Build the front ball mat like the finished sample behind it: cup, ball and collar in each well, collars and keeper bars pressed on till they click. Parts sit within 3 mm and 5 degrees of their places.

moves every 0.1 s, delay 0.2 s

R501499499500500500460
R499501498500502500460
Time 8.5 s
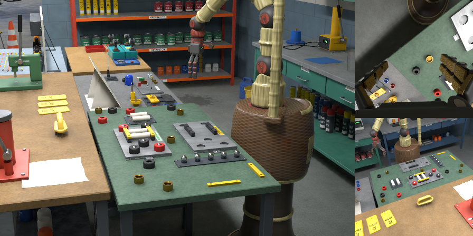C518 R527664930499600500466500406132e587531870

R497504497500505500460
R494509495500508500500
R491514493500512500460
R488518491500515500460
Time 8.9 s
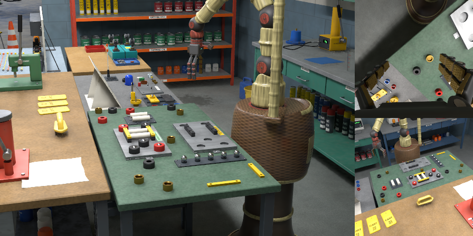C518 R526665929500600500462500407128e586531871

R486521491500517501460
R485522490500518501460
R485522490500519500463
R485521490500519500500
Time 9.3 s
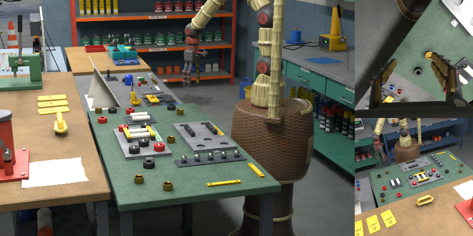C518 R520674926500600500441500419090e580534874

R486522490500519500500
R486522490500518501500
R486522490500518501500
R485521490501519501500
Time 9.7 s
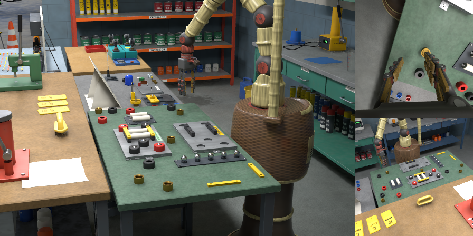C518 R513684922501600500421500439058e572539877

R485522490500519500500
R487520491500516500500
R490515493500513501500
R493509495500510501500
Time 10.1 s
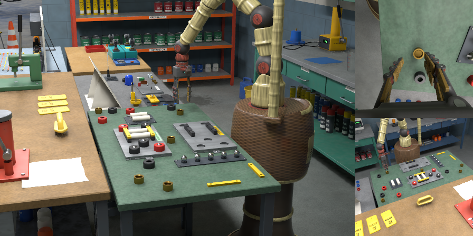C518 R507694918501600500407501463058e564544879

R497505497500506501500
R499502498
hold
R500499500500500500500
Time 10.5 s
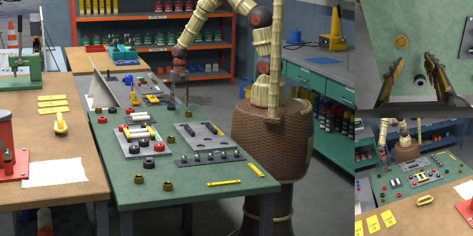C518 R504698916500600500403500474058e560547880

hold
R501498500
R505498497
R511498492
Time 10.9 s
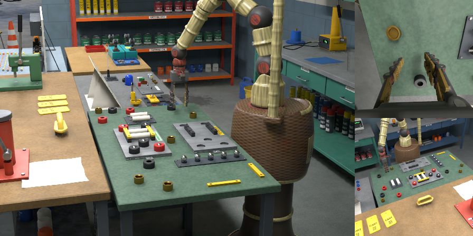C518 R503699916500600500403500475058e559548880

R518499485
R525500479
R528501478
R526501480
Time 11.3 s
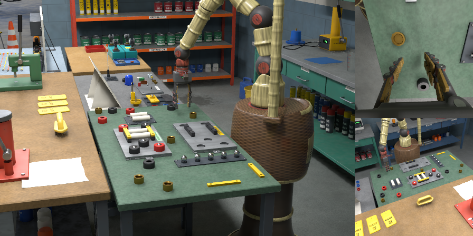C518 R507699913500600500403500475058e562546878

R519501485
R511500490
R505502495
R503507498
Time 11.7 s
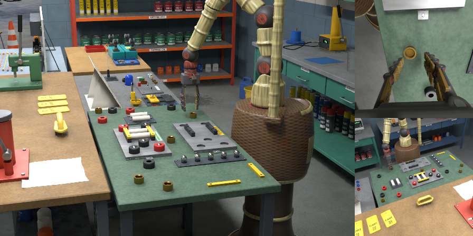C518 R518700904500600500403500475058e567543874

R502510500
R502512500500501500486
R501510500
R501507500
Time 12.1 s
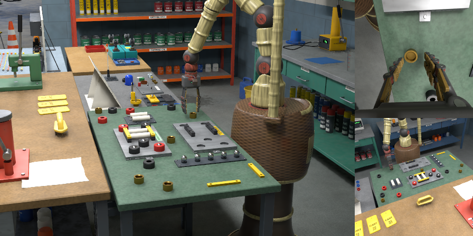C518 R519703903500600500403500475058e566544875

R501503500
hold
hold
R501498500500500500484
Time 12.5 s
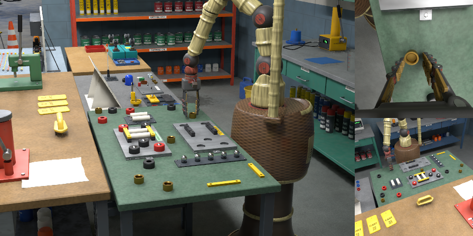C518 R519706903500600500403500475045e564546876

hold
hold
hold
hold
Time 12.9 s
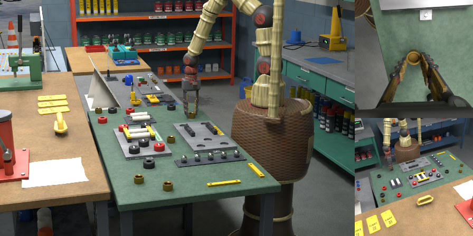C518 R519706903500600500403500475037e564546876

hold
hold
hold
hold
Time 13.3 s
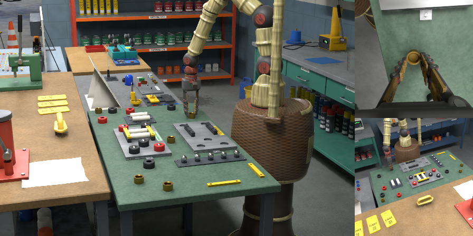C518 R519706903500600500403500475036e564546876

hold
R501498499
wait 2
R501496500
R501489500
R502480499
R504470495
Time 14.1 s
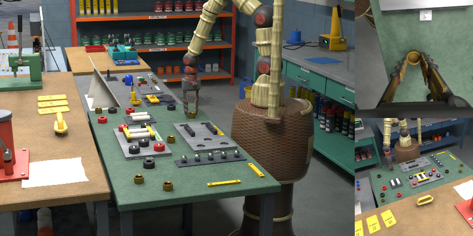C518 R519706903500600500403500475036e564546876

R506464488
R511469473
R517478459
R520489451
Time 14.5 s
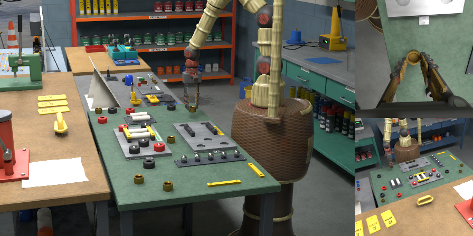C518 R520695901500600500403500475036e572539870

R520496450
R521504451
R520510454
R514519468
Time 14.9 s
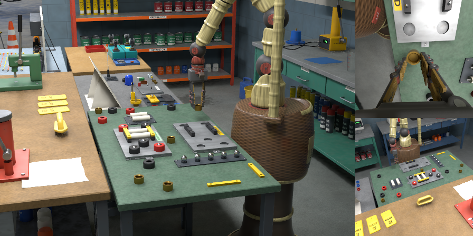C518 R528690882500600501403500475036e582534859

R507524484
R503520495
R502511500
R502504500
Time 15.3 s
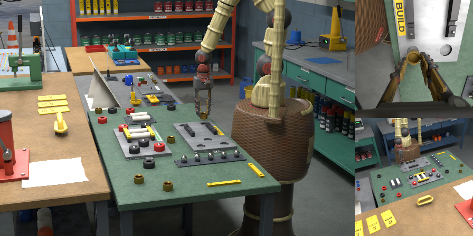C518 R533697868500600500403501475036e580535855

R502501500
hold
hold
hold
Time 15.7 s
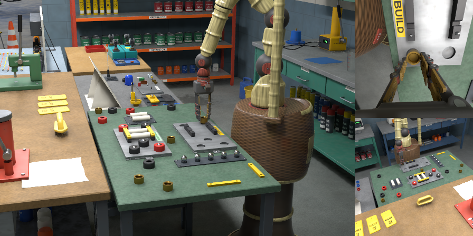C518 R533701867500600500403500475036e577537856

hold
hold
R501498501
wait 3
R502500501
R504501500
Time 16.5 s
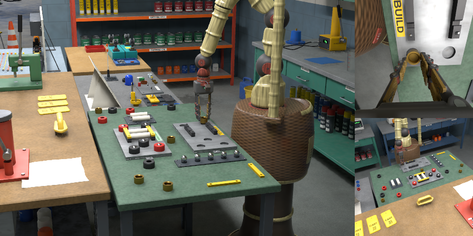C518 R533701868500600500403500475036e577537856

R505502500
R503502500
R502503500
R501503500
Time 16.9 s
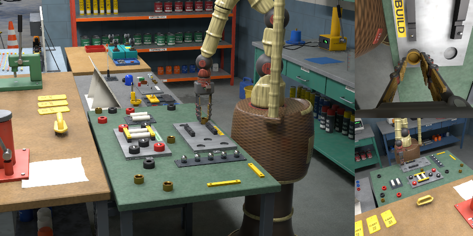C518 R534702868500600500403500475036e576538856

R501503501
R501502501
R502502500
hold
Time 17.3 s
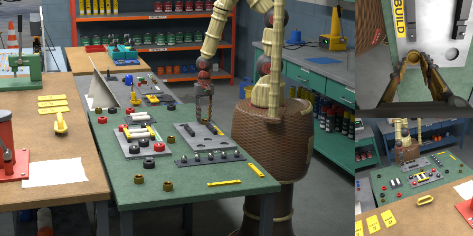C518 R534704868500600500403500475036e575539857

hold
R501498501
hold
R501499501500500501512
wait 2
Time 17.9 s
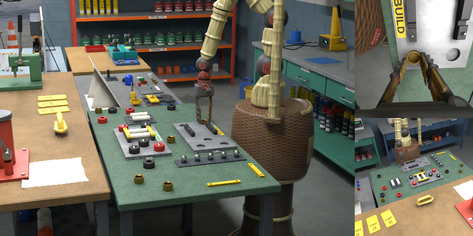C518 R534705868500600500403500475036e574539857

hold
hold
hold
hold
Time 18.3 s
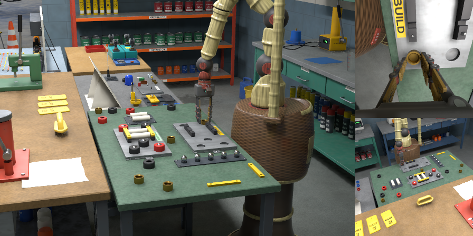C518 R534705868500600500403500475042e574539857

hold
R501490500
R501481500500499500509
R499474498500494500500
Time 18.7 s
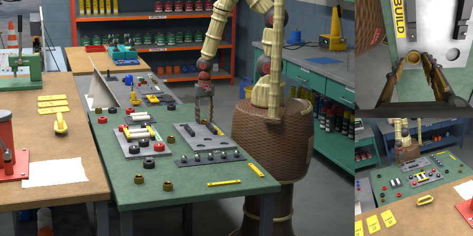C518 R534705868500600500403500475048e574539857

R497474494500489500500
R491479486500485500500
R485485480500483499500
R483490477500481499500
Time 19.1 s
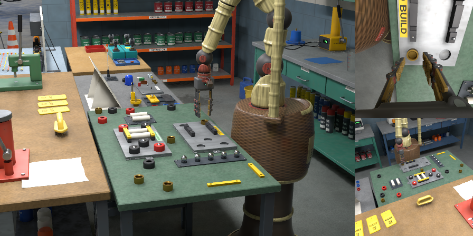C518 R533695865499600500406499465051e582534854

R482493476499481500500
R483496475499481500500
R483497475499481500500
R483498475499481500500
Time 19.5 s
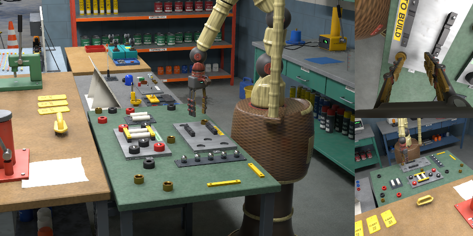C518 R525691855500600501419500441058e582533850

R482499475499481501500
R482499475499481501500
R482498476499481500500
R482498476499481500500
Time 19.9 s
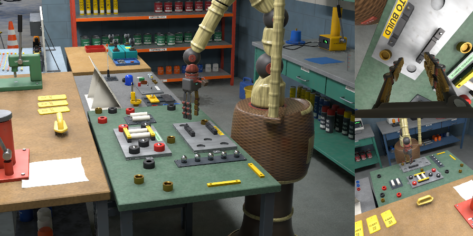C518 R518691845500600501436501423058e577535846

R483499475499481500500
R483499475499481501500
R482498475499481501500
R483498475499481500500
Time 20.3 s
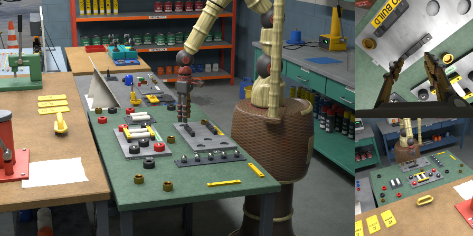C518 R509691833500600501464501407058e571536842

R483499475499481500500
R482500476499481501500
R482500476500481501500
R483501475500481500500
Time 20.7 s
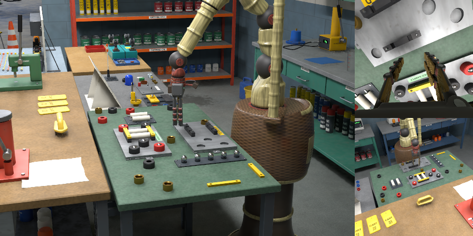C518 R502691822500600500491500400058e566539837

R483503476499482500500
R488508483499486500500
R493511490499490501500
R498510495499494501500
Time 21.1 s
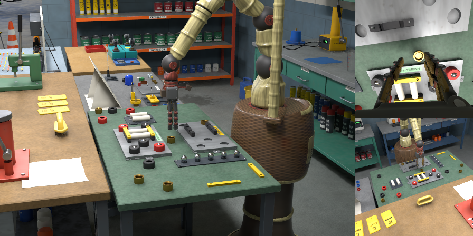C518 R494693812500600501518501402058e559542832

R501508499
hold
R501500501
hold
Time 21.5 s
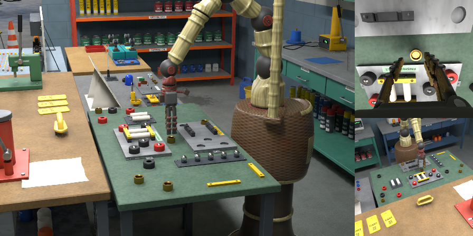C518 R493698810500600500526500403058e555546829

hold
R504501498
R507504496
R506508496
R503510499
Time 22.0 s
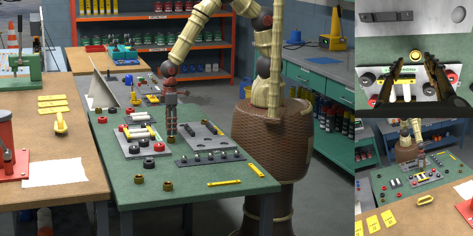C518 R493698809500600500525500403058e555546829

R501512500
R501512501500501500486
R501509501
R501505500
